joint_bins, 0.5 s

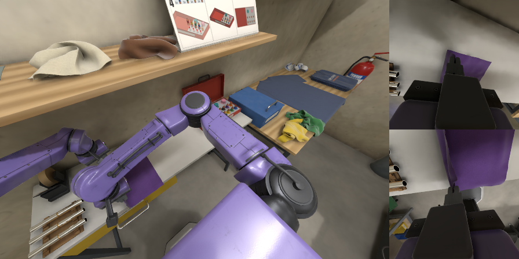R joints 99 6 76 102 -65 -89 121, 394 83 70, 14 2 -99, 2 -100 -2, 2. L joints 106 22 59 79 88 70 -141, 603 89 68, 16 -10 -98, 12 -99 12, 2. Torso joints 731. Base. Head -38 48. Camera 112 -48 615, 53 -41 -74, -62 -79 0

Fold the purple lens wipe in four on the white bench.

130 171 122 167 107 146 166 0 128 87 124 107 119 140 138 0 129 128 128 128 128 128
